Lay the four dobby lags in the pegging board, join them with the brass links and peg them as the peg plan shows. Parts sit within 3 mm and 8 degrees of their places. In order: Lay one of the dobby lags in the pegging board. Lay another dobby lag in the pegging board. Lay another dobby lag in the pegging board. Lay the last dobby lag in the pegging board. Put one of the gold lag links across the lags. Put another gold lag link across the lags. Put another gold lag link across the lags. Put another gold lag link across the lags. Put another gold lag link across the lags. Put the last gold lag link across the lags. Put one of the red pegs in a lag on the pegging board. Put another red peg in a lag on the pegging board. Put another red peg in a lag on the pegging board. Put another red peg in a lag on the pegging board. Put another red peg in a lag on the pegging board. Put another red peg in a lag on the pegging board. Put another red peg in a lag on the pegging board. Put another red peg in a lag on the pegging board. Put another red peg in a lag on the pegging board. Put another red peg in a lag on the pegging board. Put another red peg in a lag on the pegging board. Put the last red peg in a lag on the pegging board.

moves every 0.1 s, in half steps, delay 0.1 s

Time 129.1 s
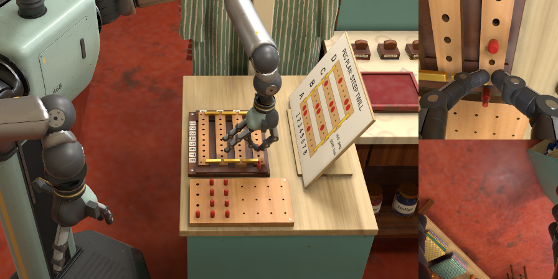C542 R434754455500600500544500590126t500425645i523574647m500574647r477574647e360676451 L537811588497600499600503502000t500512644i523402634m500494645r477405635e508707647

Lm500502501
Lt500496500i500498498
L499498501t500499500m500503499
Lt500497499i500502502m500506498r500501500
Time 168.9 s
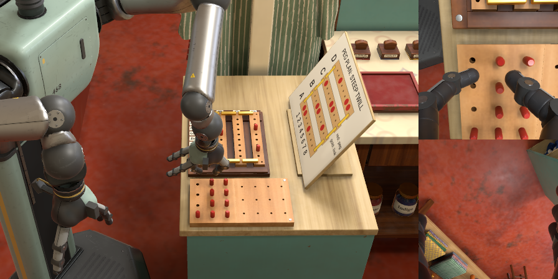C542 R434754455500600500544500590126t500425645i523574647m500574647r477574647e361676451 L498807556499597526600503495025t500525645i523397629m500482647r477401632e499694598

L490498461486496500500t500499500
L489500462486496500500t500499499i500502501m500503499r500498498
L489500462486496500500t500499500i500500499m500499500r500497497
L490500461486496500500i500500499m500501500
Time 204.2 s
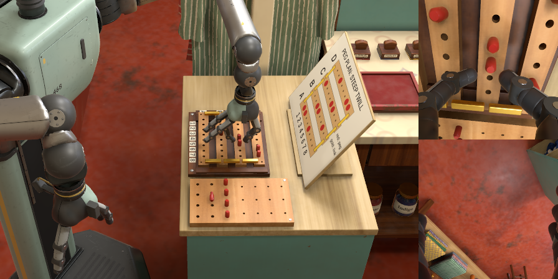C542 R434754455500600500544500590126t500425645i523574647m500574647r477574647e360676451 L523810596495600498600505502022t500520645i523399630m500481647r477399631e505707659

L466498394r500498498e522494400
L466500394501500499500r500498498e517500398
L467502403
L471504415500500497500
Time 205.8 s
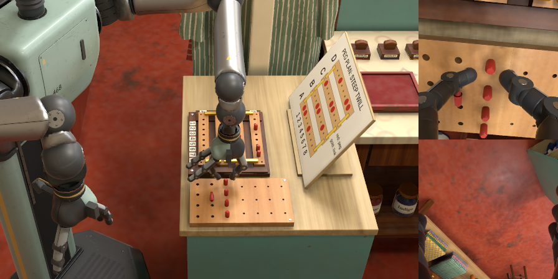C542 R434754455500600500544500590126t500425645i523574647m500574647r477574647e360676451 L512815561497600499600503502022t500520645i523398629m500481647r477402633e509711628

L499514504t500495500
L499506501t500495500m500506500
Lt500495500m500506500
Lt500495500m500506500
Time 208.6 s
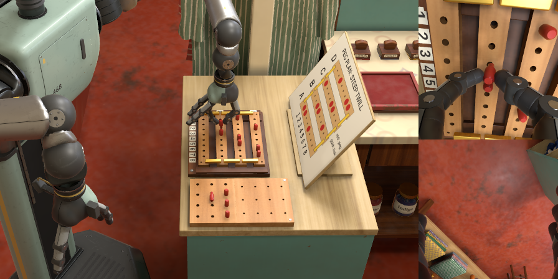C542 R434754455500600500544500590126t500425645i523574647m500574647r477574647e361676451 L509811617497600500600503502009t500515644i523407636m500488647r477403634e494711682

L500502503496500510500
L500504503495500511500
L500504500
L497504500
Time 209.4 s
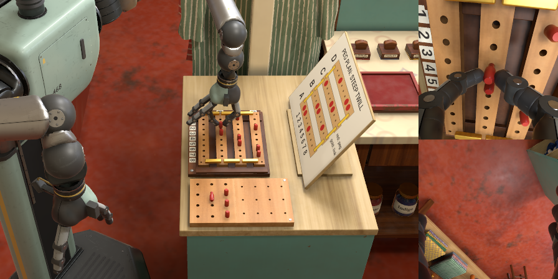C542 R434754455500600500544500590126t500425645i523574647m500574647r477574647e361676451 L510813617491600497600509502009t500515644i523407636m500488647r477403634e493712683

hold
L499502501
L499508501499500501500t500498500m500503499
L499510501t500499500m500501500
L499508501t500501500m500499500
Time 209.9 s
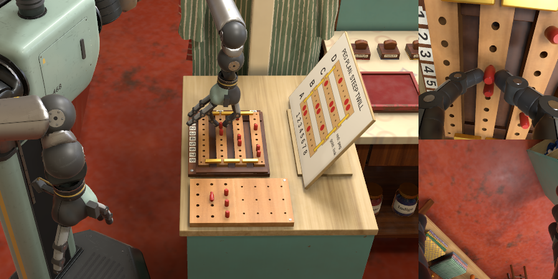C542 R434754455500600500544500590126t500425645i523574647m500574647r477574647e361676451 L510814617490599496599510502009t500515645i523407636m500488647r477403634e494713683

hold
L497500500t500501500m500499500
Lt500502500m500499500
Lt500503500m500497500
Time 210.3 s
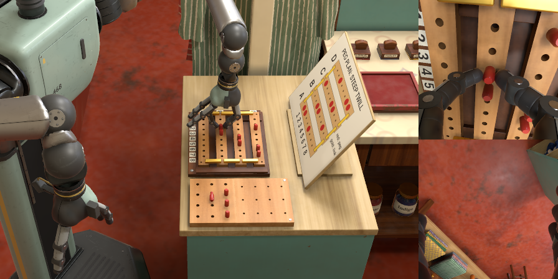C542 R434754455500600500544500590126t500425645i523574647m500574647r477574647e361676451 L510815617490599496599510502011t500516645i523407636m500487647r477403634e494713683

L499500501t500505500i500497498m500494500r500498499
L499496501i500494495r500497497
L498478493t500502500i500493494r500496496e503484497
L499462477i500494495
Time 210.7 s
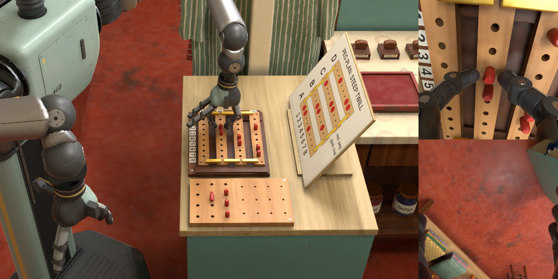C542 R434754455500600500544500590126t500425645i523574647m500574647r477574647e361676451 L510815617490599496599510502021t500520645i523403634m500482647r477402634e494712682

L501470441500500497500m500500499r500497498
L501488405501500496500r500495495
L502498387503500497500i500499499r500494495
L502498384503500497500r500496497e546488384
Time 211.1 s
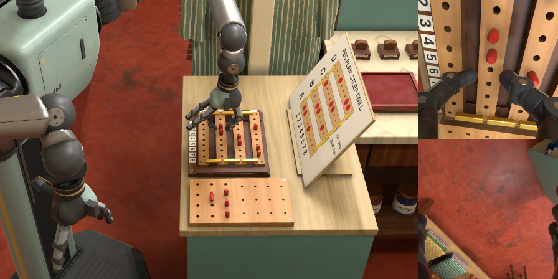C542 R434754455500600500544500590126t500425645i523574647m500574647r477574647e361676451 L510810602492600497600508502021t500521645i523398630m500481646r477400632e502709666

L501498385501500496500e536490383
L499498384e528494383
L501498385500500497500
L504498388501500496500r500498498
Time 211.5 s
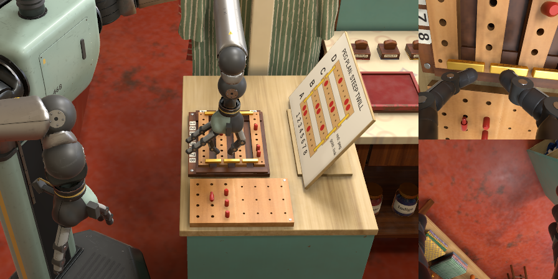C542 R434754455500600500544500590126t500425645i523574647m500574647r477574647e360676451 L511810576494600498600506502021t500521645i523398629m500481646r477399631e509707641

L501500397501500496500r500498498
L500502412
L501512441500500497500
L500522465
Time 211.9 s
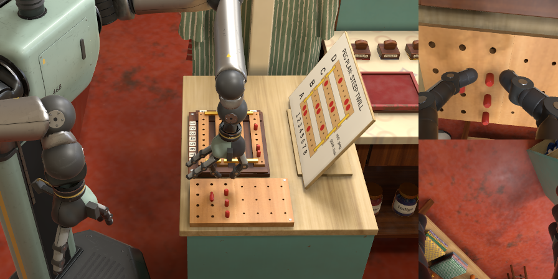C542 R434754455500600500544500590126t500425645i523574647m500574647r477574647e360676451 L512811554496600500600504502021t500521645i523398629m500481646r477399631e509709620

L500516489
hold
hold
L499498501
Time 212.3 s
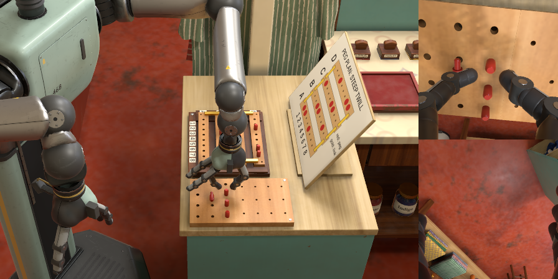C542 R434754455500600500544500590126t500425645i523574647m500574647r477574647e360676451 L512814551496600500600504503021t500521645i523398629m500481646r477399631e508711618

hold
L499508501
L499516504t500498500m500501500r500498498
L500520506t500495500m500504500
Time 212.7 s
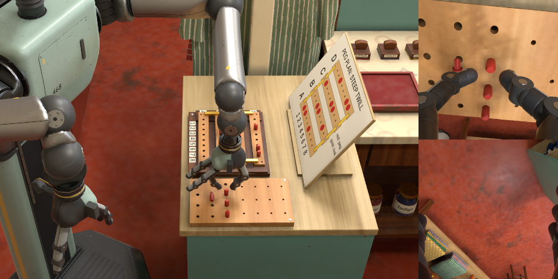C542 R434754455500600500544500590126t500425645i523574647m500574647r477574647e360676451 L512815551496600500600504502021t500521645i523398629m500481646r477399631e508712618

L502518504499500499500
L499510504t500495500m500504500
Lt500495500m500504500
L499498501t500495500m500504500
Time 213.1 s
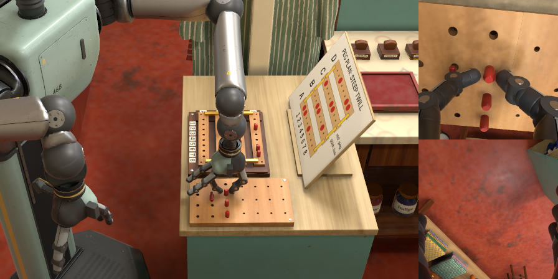C542 R434754455500600500544500590126t500425645i523574647m500574647r477574647e360676451 L512818551497600499600503502012t500516645i523398629m500485646r477400631e509713618

Lt500495500m500504500
Lt500498499i500501501m500503499r500498498
L499496504i500504504m500504498r500500499
L499484504i500505504r500501501
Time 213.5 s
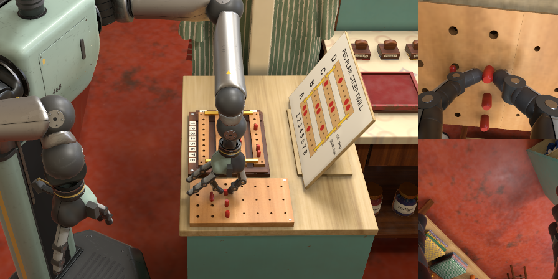C542 R434754455500600500544500590126t500425645i523574647m500574647r477574647e360676451 L512818551497600499600503502009t500514645i523398629m500486647r477400632e509713618

L499470504i500506505r500501501
L496458510i500503503m500503499e499470510
L494452524i500504503
L488468560
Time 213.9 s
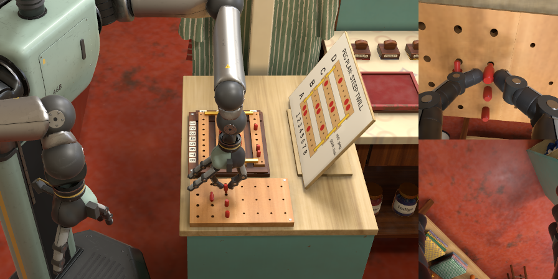C542 R434754455500600500544500590126t500425645i523574647m500574647r477574647e360676451 L512811553497600499600503502009t500514645i523403634m500487646r477402633e509708622

L480488597i500502501r500501500
L477498618i500502501
L475498622
L475500622r500503503e484496611
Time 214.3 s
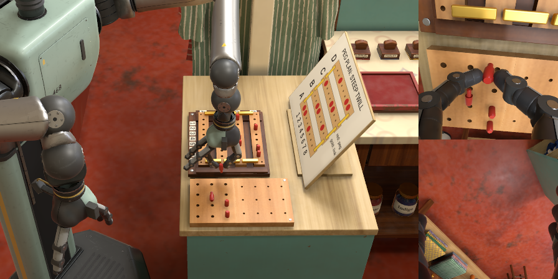C542 R434754455500600500544500590126t500425645i523574647m500574647r477574647e360676451 L507808573497600499600503502009t500514645i523407636m500487646r477404634e508707645

L475500620
L474498618
L474498618r500499499
L475500620
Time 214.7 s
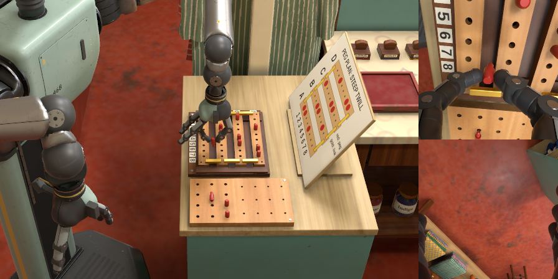C542 R434754455500600500544500590126t500425645i523574647m500574647r477574647e360676451 L502808600497600499600503502009t500514645i523407637m500487646r477406637e500708671

L477500618
L478500600
L483502577
L487510551
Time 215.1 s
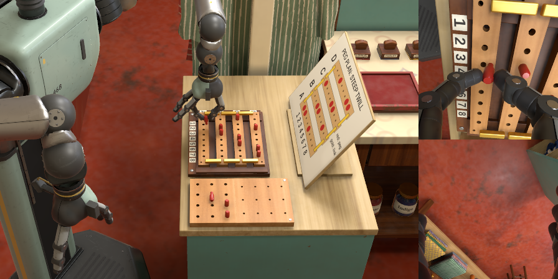C542 R434754455500600500544500590126t500425645i523574647m500574647r477574647e361676451 L497808623497600499600503502009t500514645i523407637m500487646r477406637e485713693

L492518531
L496512513
hold
hold
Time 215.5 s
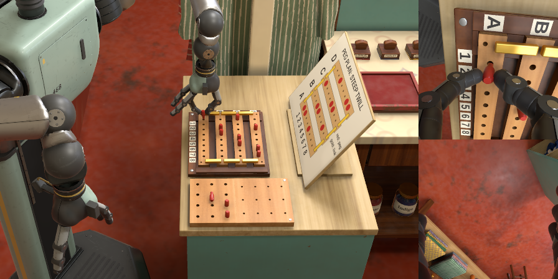C542 R434754455500600500544500590126t500425645i523574647m500574647r477574647e361676451 L496811629497600499600503502009t500514645i523407637m500487646r477406637e482715696

hold
L499500501500502503500
L501500501497502509500
L501502501495500509500
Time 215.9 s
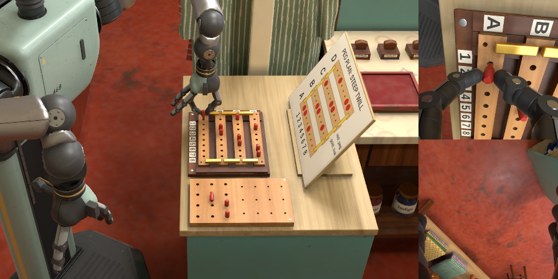C542 R434754455500600500544500590126t500425645i523574647m500574647r477574647e361676451 L496811629494600499600506502009t500514645i523407637m500487646r477406637e482715696

L500504500
L497506500499500501500
L497506500
hold
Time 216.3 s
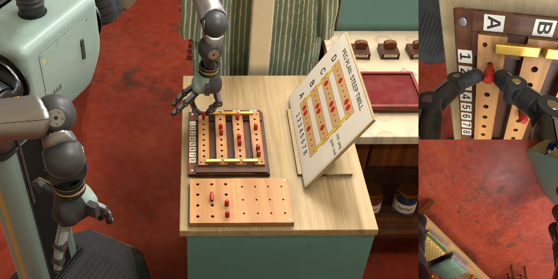C542 R434754455500600500544500590126t500425645i523574647m500574647r477574647e361676451 L496813629492600497600508502009t500514645i523407637m500487646r477406637e482716696

L499500501
hold
hold
L497504500e504494498
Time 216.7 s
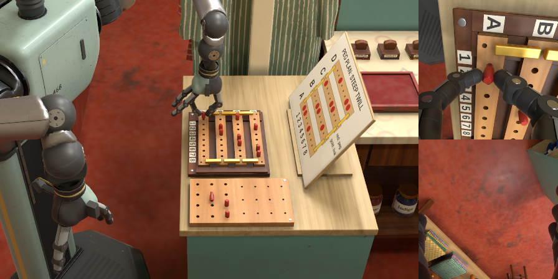C542 R434754455500600500544500590126t500425645i523574647m500574647r477574647e361676451 L496813629492600497600508502009t500514645i523407637m500487646r477406637e482716696

L499508501499500501500m500502499r500497498e504496493
L500508500t500499500m500501500r500499499
L500508500499500501500t500501500m500499500r500501500
Lr500501501
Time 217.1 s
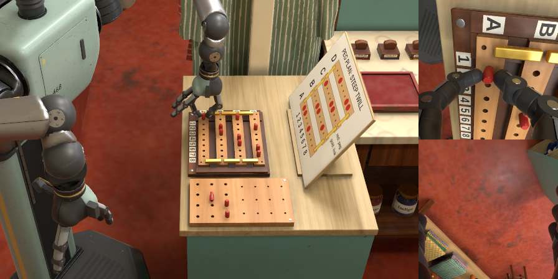C542 R434754455500600500544500590126t500425645i523574647m500574647r477574647e361676451 L497815629491600496600509502010t500514645i523407637m500486647r477406636e482715696

Lt500501500m500499500
Lt500502500m500499500
Lt500504500m500497500
Lt500505500i500498499m500496500r500499499
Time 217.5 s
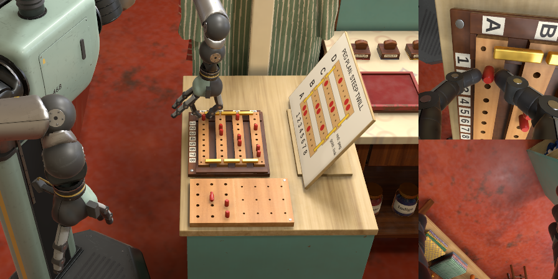C542 R434754455500600500544500590126t500425645i523574647m500574647r477574647e361676451 L497815629491599496600509502013t500516645i523407637m500485647r477406636e482716696

L497496500i500494496r500495496
L498478493i500493495
L502464480i500494495r500493494
L510472446501500499500i500496496m500499500
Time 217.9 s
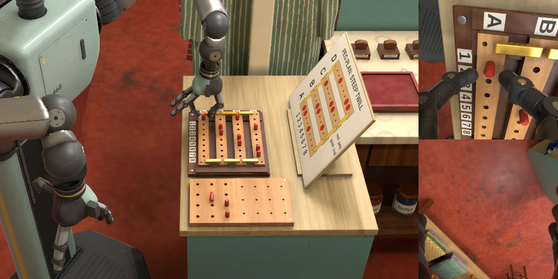C542 R434754455500600500544500590126t500425645i523574647m500574647r477574647e361676451 L497811627491600496600509502020t500520645i523401632m500482647r477402633e483714695

L514490412i500497497r500496496
L518496391501500499500e579470390
L519498386503500497500i500498499e572474386
L516498389r500498498e557484386
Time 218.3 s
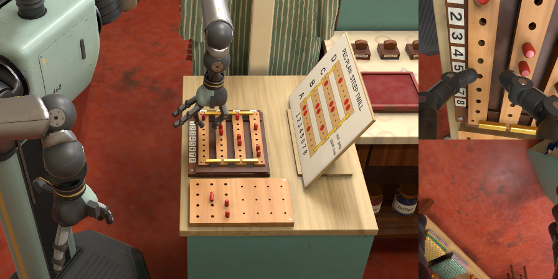C542 R434754455500600500544500590126t500425645i523574647m500574647r477574647e361676451 L501810605492600498600508502021t500520645i523398629m500481647r477402633e499708673

L515498391500500497500e546490387
L516498389e538492384
L516498389500500497500r500497498
L518498388
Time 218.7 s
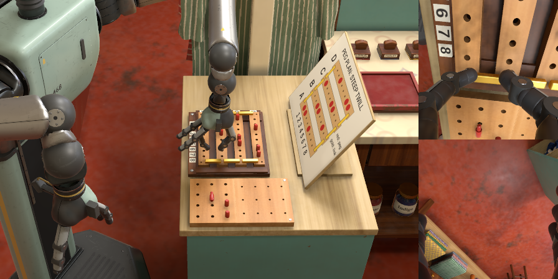C542 R434754455500600500544500590126t500425645i523574647m500574647r477574647e360676451 L505810580493600499600507502021t500520645i523397629m500481647r477404635e508707647

L518498391500500497500r500496497
L519498389498500496500r500495496
L518500393498500496500
L515500405500500497500e488502398
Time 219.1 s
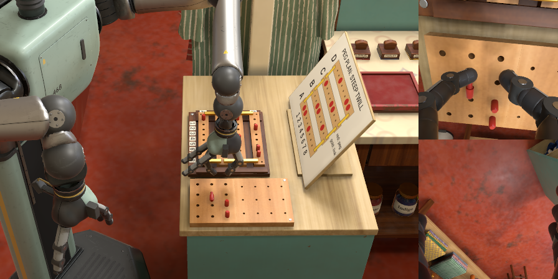C542 R434754455500600500544500590126t500425645i523574647m500574647r477574647e360676451 L510810555495600499600505502021t500520645i523397629m500481647r477399630e509708623

L512504420500500497500
L508512445
L505522469
L504514490
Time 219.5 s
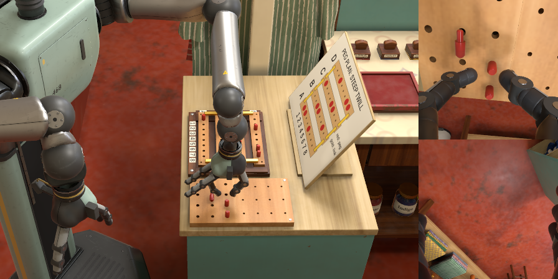C542 R434754455500600500544500590126t500425645i523574647m500574647r477574647e360676451 L512813541496600500600504502021t500520645i523397629m500481647r477397629e506710609

hold
L499498504
hold
L499498501501500499500
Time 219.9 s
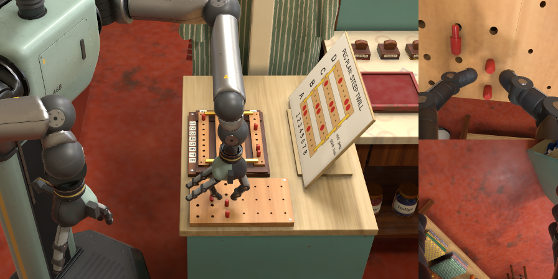C542 R434754455500600500544500590126t500425645i523574647m500574647r477574647e360676451 L512813541496600499600504502021t500520645i523397629m500481647r477397629e506711609

hold
L500504503
L499512504
L497518503t500496500m500503500
